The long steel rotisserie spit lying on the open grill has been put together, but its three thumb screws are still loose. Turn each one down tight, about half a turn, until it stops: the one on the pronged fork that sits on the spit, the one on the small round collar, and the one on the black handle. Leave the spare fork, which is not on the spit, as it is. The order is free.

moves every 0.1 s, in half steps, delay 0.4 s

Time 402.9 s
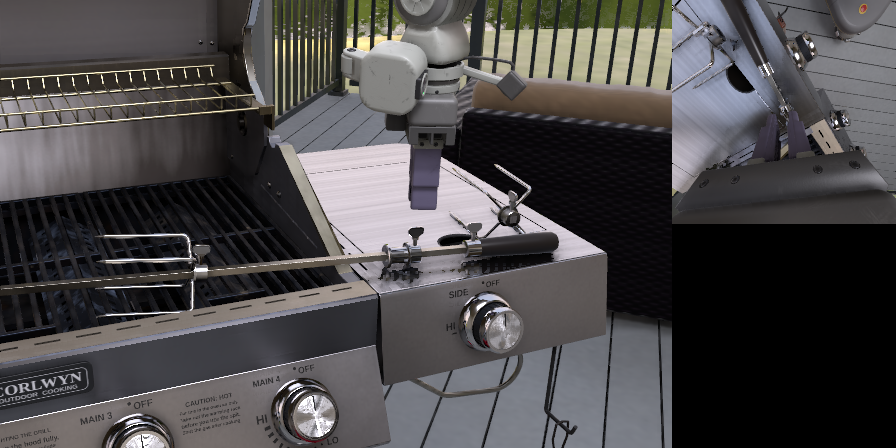C522 R525583471500600501514501401016e585490422

hold
R500510500
R500524500
R500538500
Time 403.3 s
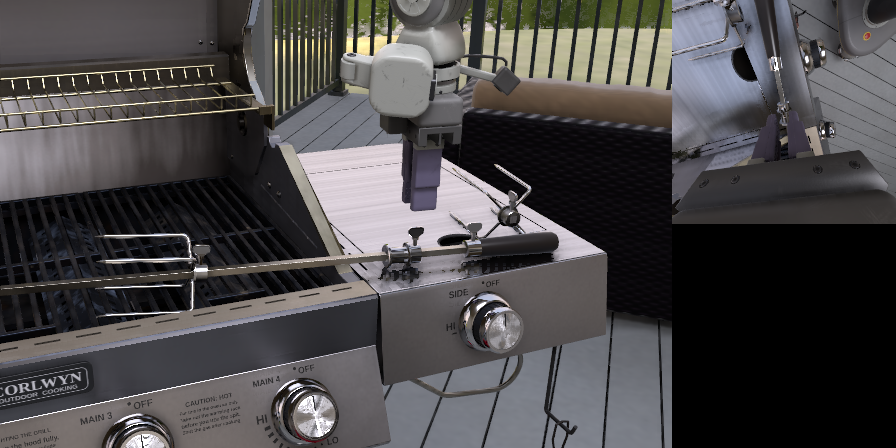C522 R525583470501600500528500404016e585491422

R500544500
R502538500
R502528499
R500518498
hold
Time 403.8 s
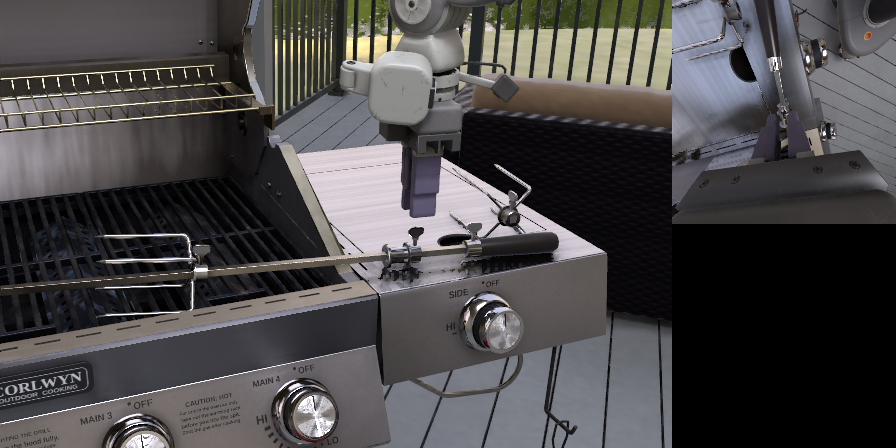C522 R525587470501600500528499404016e585494423

hold
R500500500502500500484
hold
hold
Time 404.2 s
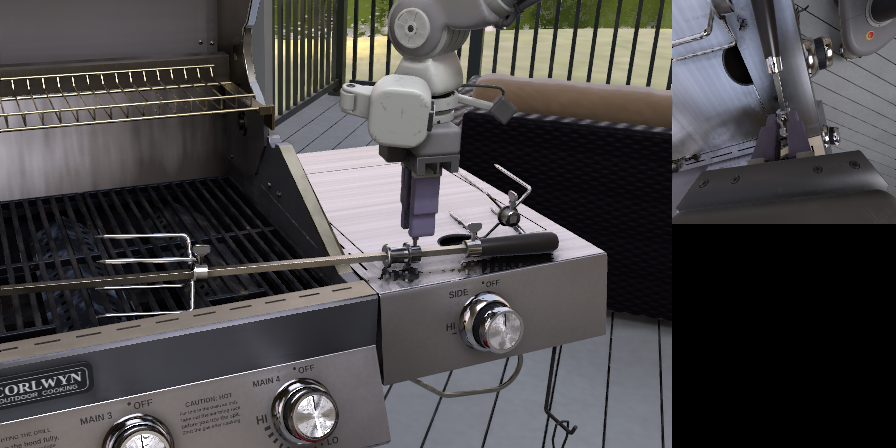C522 R525592470501600500528499404016e584497423

hold
hold
hold
hold
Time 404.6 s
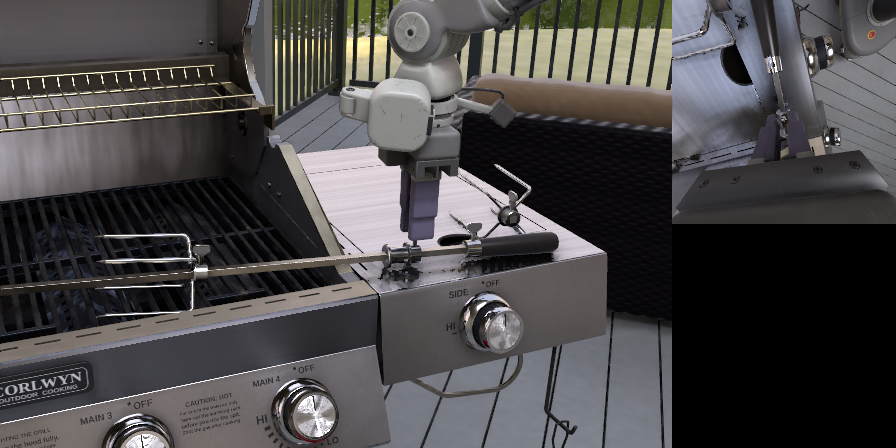C522 R525592470500600500528500404016e584496423

hold
R500498500500504500500
R500498500500522500500
R500498500500546500500
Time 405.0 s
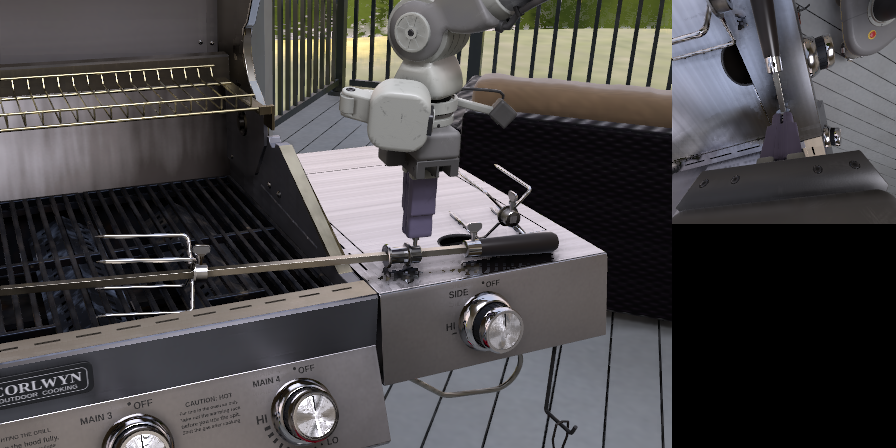C522 R525592470500600500528500404002e584496423

R500498500500580500500
R500498500500608500500
R500500498500630502500e486490491
R500500500500640500500
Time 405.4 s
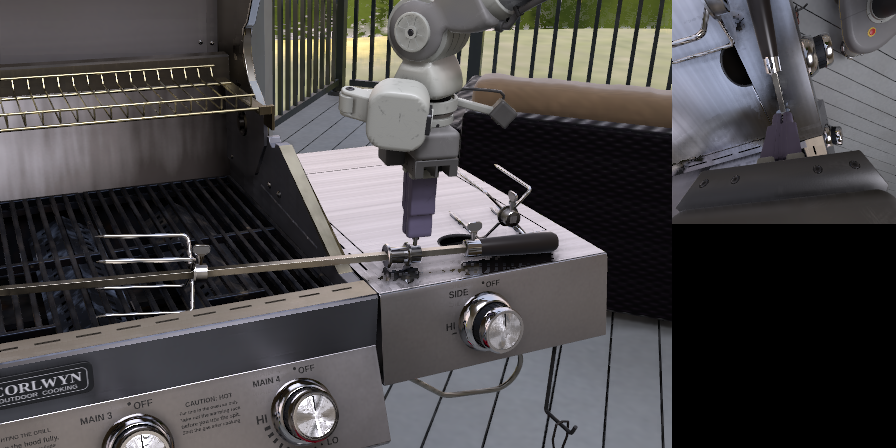C522 R525592470500600500519500402002e584496423

R500500498500646500500
R500498500500646500500
R500498500502648500500
R502498500502648500500
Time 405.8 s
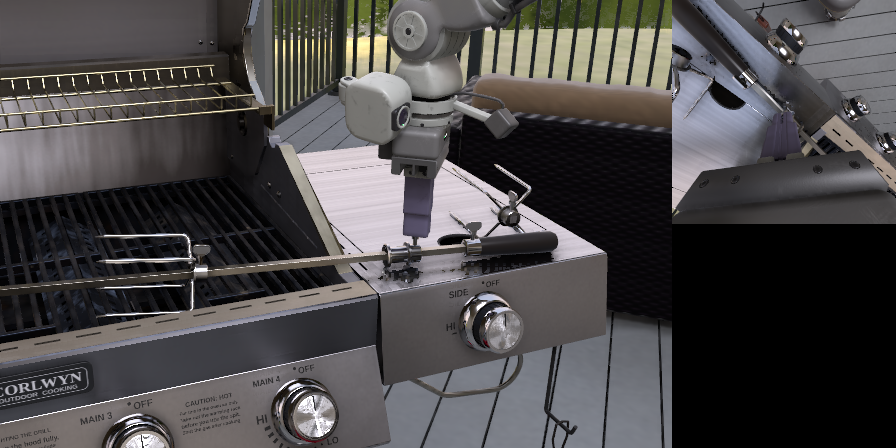C522 R525592470500600499456500410002e581495421

R502498500502648499500
R500498500500646498500
R500498500500644498500
R500500500500638500500
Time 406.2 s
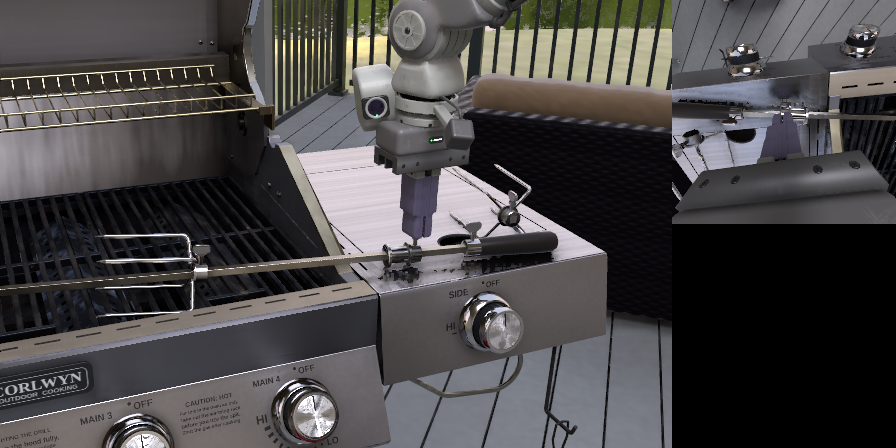C522 R525592470499600499404499471002e577493418

R500500500500626500500e481496485
R500500498500610500500
R500500500500590498500
R500500498500572498500
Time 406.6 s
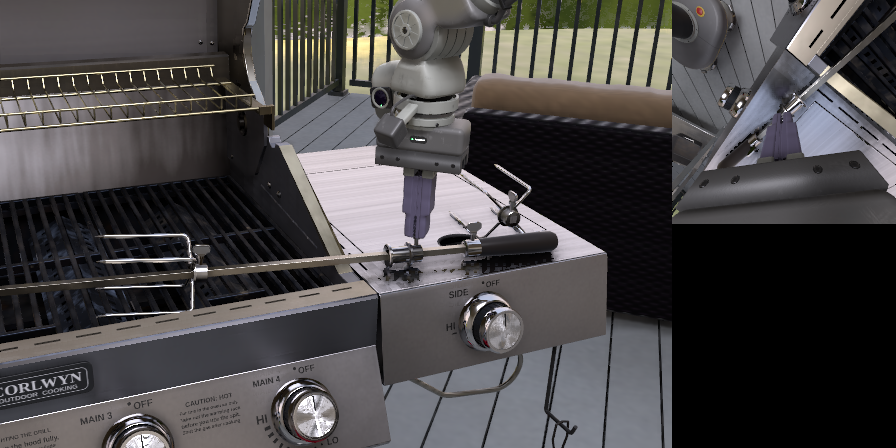C522 R525592471500600500413500549002e573492415

R500500498500554498500
R500500500500540500500
R500500500500528500500
R500500500500522500500
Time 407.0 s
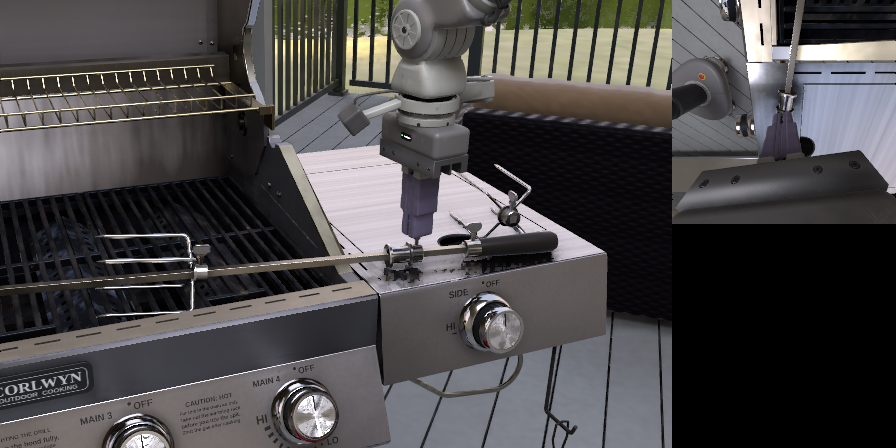C522 R525592471499600500448500585002e571491413

R500500498500518498500
R500500498500518498500
R500500498498518500500
R502500500498518500500
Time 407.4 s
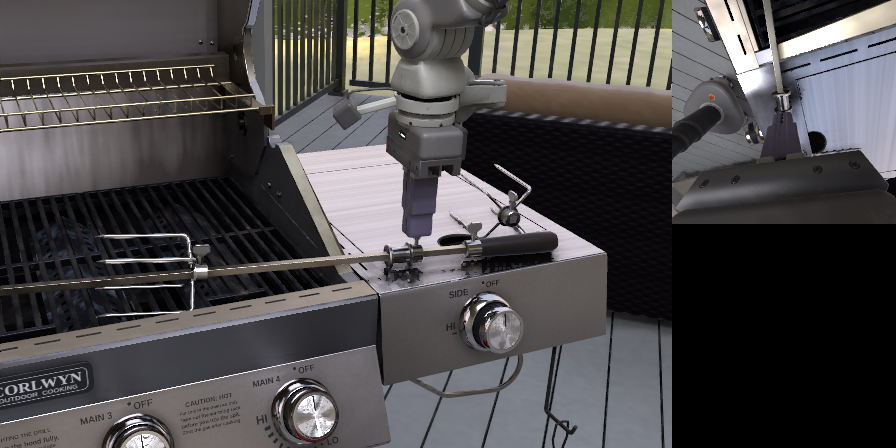C522 R525592471499600500469499595002e569491412

R500500500500498500500
hold
hold
hold
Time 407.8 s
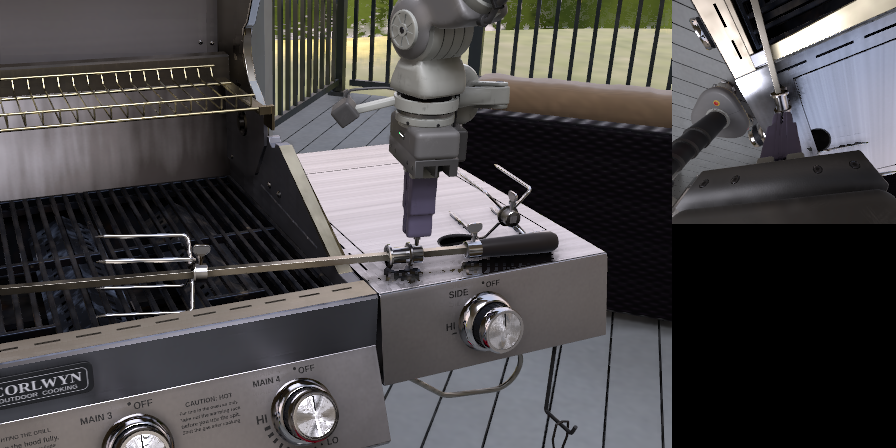C522 R525592470500600500477500597002e568491411

hold
R500500500500502500514
hold
hold
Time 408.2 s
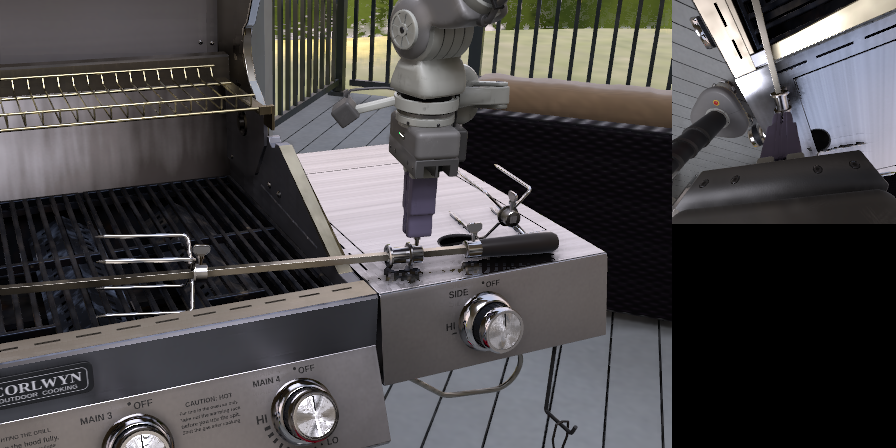C522 R525592470500600500476500597002e569491411

hold
hold
hold
R500498500
R500490500
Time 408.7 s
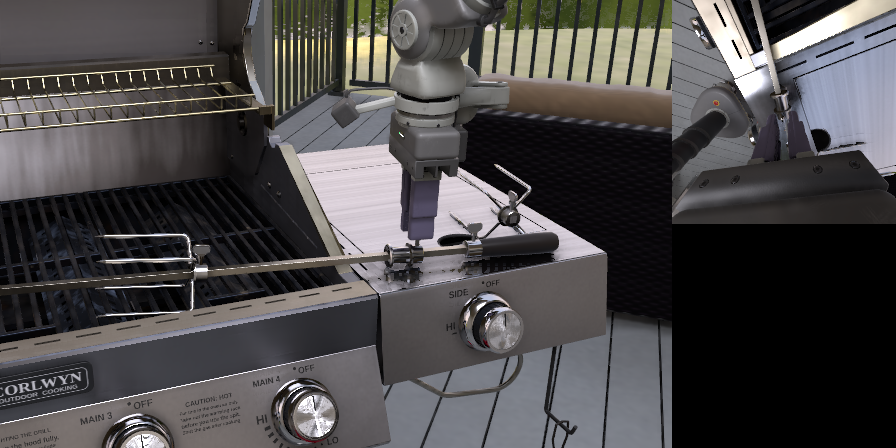C522 R525592470500600500476500597016e569491412

R500482500
R500468498
R500462498500498500500
R495460497502486500500
R489466495501470502500
R473474492505440505500
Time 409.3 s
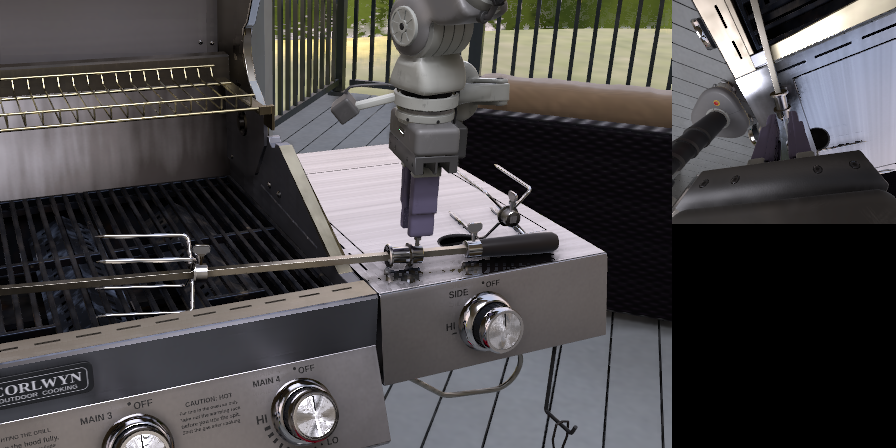C522 R525590470500600500476500597016e569490411

R458478488506410508500
R441482482510386509500
R425488476512374509500
R414492472517368508500
